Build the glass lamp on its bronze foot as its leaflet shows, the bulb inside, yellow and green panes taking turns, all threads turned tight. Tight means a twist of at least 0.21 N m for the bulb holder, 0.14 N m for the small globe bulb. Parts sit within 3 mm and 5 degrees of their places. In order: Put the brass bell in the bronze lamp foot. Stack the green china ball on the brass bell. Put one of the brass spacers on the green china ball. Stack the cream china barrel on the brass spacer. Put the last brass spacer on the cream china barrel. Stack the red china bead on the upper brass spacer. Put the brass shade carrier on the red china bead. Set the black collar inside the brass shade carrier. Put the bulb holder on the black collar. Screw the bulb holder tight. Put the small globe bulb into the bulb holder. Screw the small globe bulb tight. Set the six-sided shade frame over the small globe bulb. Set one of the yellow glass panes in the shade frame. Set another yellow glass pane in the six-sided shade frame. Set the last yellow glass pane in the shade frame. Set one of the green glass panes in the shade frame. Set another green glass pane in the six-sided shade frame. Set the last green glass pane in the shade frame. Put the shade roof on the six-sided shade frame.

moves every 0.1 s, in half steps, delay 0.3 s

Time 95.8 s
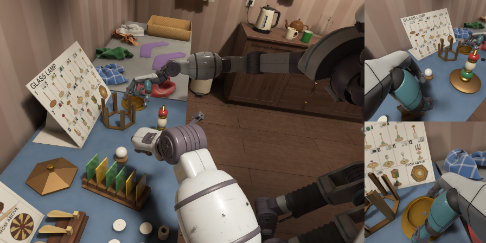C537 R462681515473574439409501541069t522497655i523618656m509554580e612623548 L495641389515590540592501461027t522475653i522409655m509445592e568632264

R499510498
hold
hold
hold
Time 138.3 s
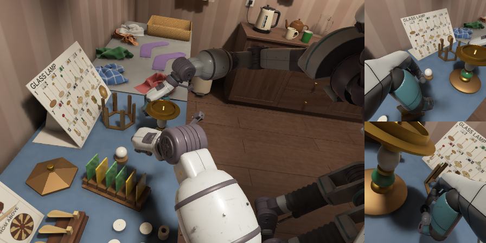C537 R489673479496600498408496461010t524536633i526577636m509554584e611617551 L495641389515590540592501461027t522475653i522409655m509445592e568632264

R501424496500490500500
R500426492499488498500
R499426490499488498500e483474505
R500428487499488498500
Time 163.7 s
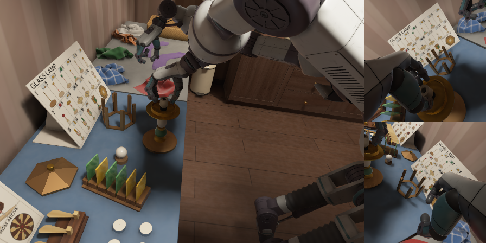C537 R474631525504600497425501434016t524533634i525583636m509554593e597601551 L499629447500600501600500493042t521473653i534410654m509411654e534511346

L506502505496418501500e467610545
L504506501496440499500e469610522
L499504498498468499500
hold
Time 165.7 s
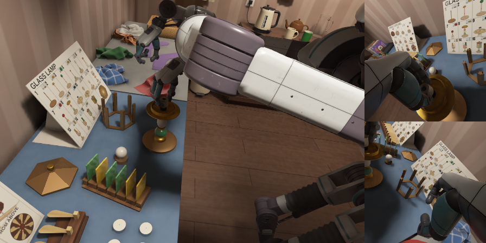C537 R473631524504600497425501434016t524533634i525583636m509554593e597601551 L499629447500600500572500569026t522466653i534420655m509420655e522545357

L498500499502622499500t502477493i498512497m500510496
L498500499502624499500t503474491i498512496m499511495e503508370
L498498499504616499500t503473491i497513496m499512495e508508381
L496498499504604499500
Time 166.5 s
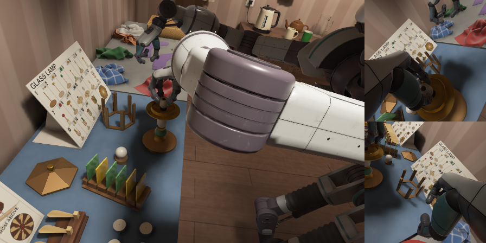C537 R473631524504600497425501434016t524533634i525583636m509554593e597601551 L499629447500600498580499440022t522464653i533423654m508422653e522544322

L494498502504562499500
L494500502501562498500
L495500504501560498500e491574490
L497500503501560498500
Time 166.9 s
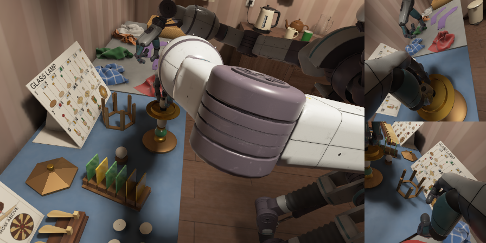C537 R474631524504600497425501434016t524533634i525583636m509554593e597601551 L499629447499600499542500409021t523464653i534423654m508422653e523546314

L497500503501562498500t500473491m500510496
L497500503499570498500
L497500503499578498500e486566552
L497502505499584498500
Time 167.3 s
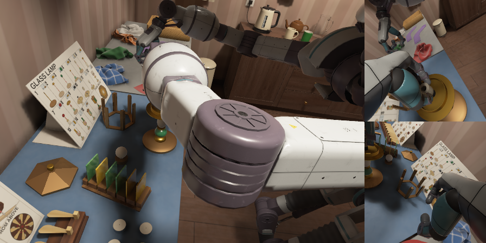C537 R473631524504600497425502434016t524533634i525583636m509554593e597601551 L499629447499600500501500400021t523464653i534423654m508422653e522558311

L499502504499596498500e487542589
L499502504499608498500
L501502504498618499500t499473491e492512634
L502502506498622499500
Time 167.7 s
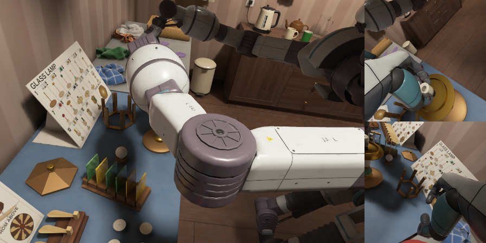C537 R474631524504600497425502434016t524533634i525583636m509554593e597602551 L499629447499600500448500414021t523464653i534423655m509422654e520572320

L502502506496626501500e507486642
L504502505496626501500e512476632
L504500505496610501500e513452609
L504500505496590501500e513452580
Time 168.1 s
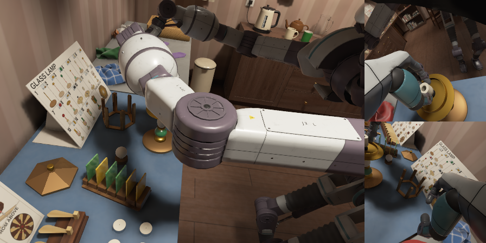C537 R473631524504600497425502434016t524533634i525583636m509554593e596602551 L498629447500600502402500479021t523464653i534423655m509422654e518576342

L506500505496556501500
L505500503496524501500
hold
hold
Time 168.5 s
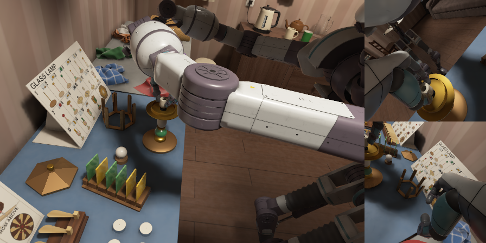C537 R473631524504600497425502434016t524533634i525583636m509554593e596601551 L498629447500600502412499548021t523464653i534423655m509422654e520569362

Lt499477492i498511496m500509496
Lt499490498i499505499m500504499
L505500503500498500500t500501500i500499500m499500500
L503500503500492500500m500499500
L503502503499468498500i500499500e496508487
L503502503499438498500t500500499i500499500m500499500
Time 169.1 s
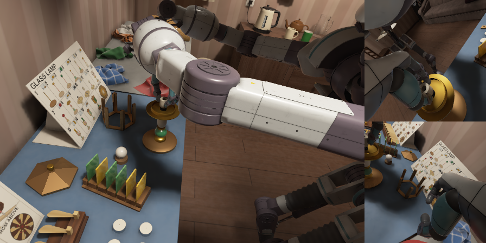C537 R473632524504600497425502434016t524533634i525583636m509554593e597601551 L498629447500600500415500552022t522464653i535423654m509421654e521568365

L500500500500408500500t499501500i500498500m500498500e487514429
L498500499500388500500t500503500i499496500m500496500e488510395
L497498497502376499500m500497500e489506372
L499498496504374499500t500501500e495502357
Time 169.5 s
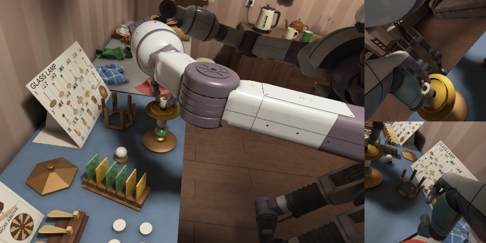C537 R474632524504600497425501434016t524533634i525583636m509554593e597602551 L499630448500600500406500533027t523467653i535420655m509420654e520569362

L497496497504376499500i500499500m500499500e502490360
L498498499506382498500t499499500i500499500e508476372
L500498500506394498500m500499500
L501498498506408498500e516444414
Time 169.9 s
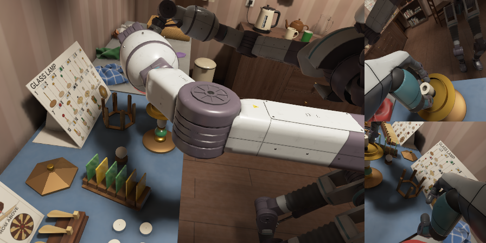C537 R473631524504600497425501434016t524533634i525583636m509554593e597602551 L498630448498600498411498454033t522470653i534416655m509417654e518570340

L502496499504418501500
L500496500504428501500
L502498499504438501500
L500500500502444501500e518412497
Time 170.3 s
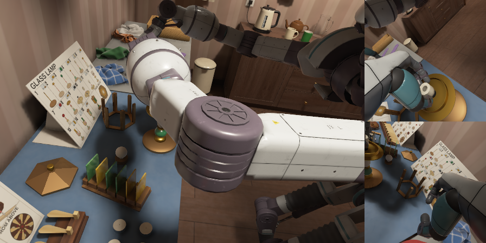C537 R473631524504600497425501434016t524533634i525583636m509554593e597602551 L498630447500600498466498406033t522469653i534415655m509416654e520562319

L500500500502446501500e521398515
L500498500502446499500
L502498499500448500500
L502498499498448501500e510458520
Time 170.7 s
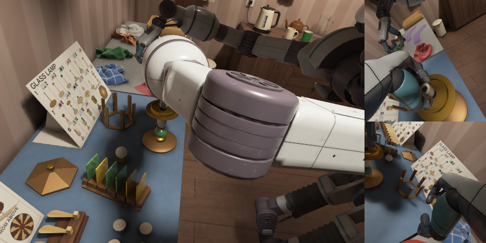C537 R473631524504600497425501434016t524533634i525583636m509554593e597602551 L498630447500600500511500401033t521469653i534415655m509416654e523545315

L502502499498448501500e496512499
L499504498501448502500t501498500e485552490
L496502499501444502500t500499500e482558497
L498500501501430502500
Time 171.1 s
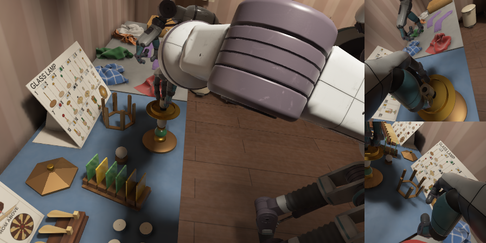C537 R474631524504600497425501434016t524533634i525583636m509554593e597601551 L499629447501600500546499411034t521469653i534415655m509416654e527530320

L501500502498416501500
L503498503498404501500e494484585
L501500504496388501500
L501500502497378503500e497490630
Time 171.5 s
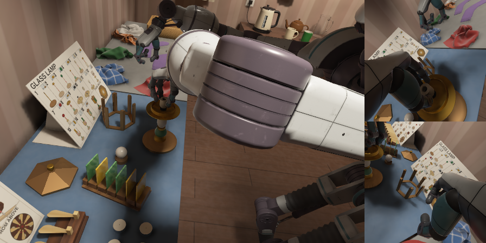C537 R473631524505600497425502434016t524533634i525583636m509554593e597602551 L498630447501600501577500437033t521469653i534415655m509416654e524539319

L502502501496374501500e499502632
L502498499496382501500
L502500501494400500500
L502500499494430500500e498536565
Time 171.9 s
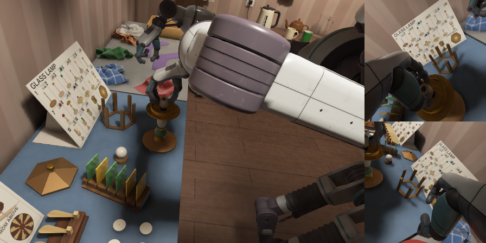C537 R474631524504600497425502434016t524533634i525583636m509554593e597602551 L499630447501600502600499506033t521469653i534415655m509416654e522538338

L502502499496464499500
hold
hold
hold
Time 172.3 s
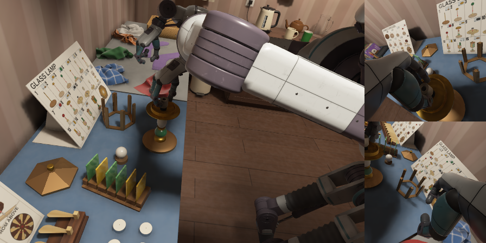C537 R473632524504600497425502434016t524533634i525583636m509554593e597602551 L499629447500600502573499568033t521469653i534415655m509416654e522543356

L500500500498502501500t500499500i500503500
Lt500495500i500506500m500504500
L500500500500502500500i500506500
L500500500500504500500t500496500i500506499m500504500
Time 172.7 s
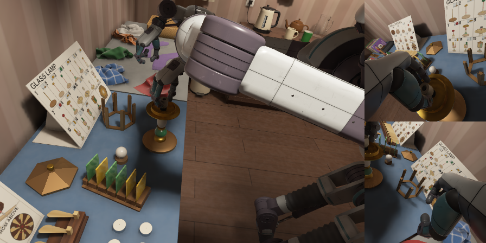C537 R473631524504600497425501434016t524533634i525583636m509554593e597602551 L499629447500600501570499572033t521469653i534415655m509416654e522544357

Lt500501500i499501499m500504500
L500500500500508500500t501494499i499504499m500502500
L500500500500530500500t502482495i498509497m500506497
L500500500500560500500t502474492i498514496m500509496
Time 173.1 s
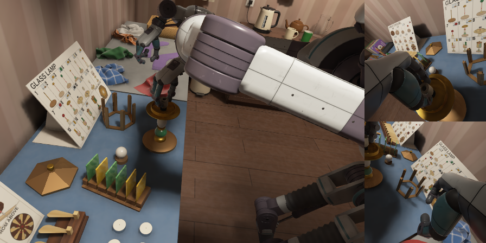C537 R473631524504600497425501434016t524533634i525583636m509554593e597602551 L499629447500600500571500570026t521466654i534420655m509419654e522544357

L498500499500592500500t502480494i499512497m500508497e498476417
L498498499502612499500t502478493i498513496m500509496
L498498499502622499500t503475492i498513496m499510496e502488372
L496500499504624499500t503472490i498514495m499511495e505502369
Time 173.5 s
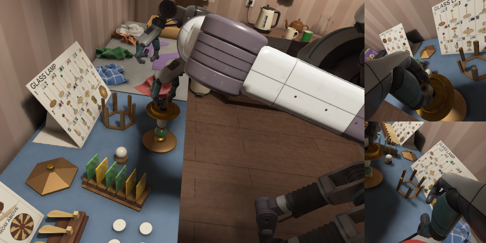C537 R473632524504600497425501434016t524533634i525583636m509554593e597602551 L499630447500600499584500554023t521464653i534421654m509420654e522543352

L496498501504612501500
L496498499504600501500m500510496e508518406
L496498501504588499500e510500436
L494498502504574499500e511488459
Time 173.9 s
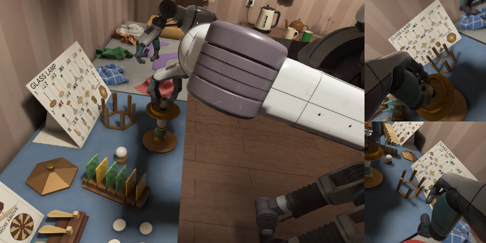C537 R473631524504600497425501434016t524533634i525583636m509554593e597601551 L499630447500600498597499476022t521464653i534422654m508421653e522540331

L494498502504564499500
L494498502502558499500
L495498504501558498500
L495498504501558498500e493534492
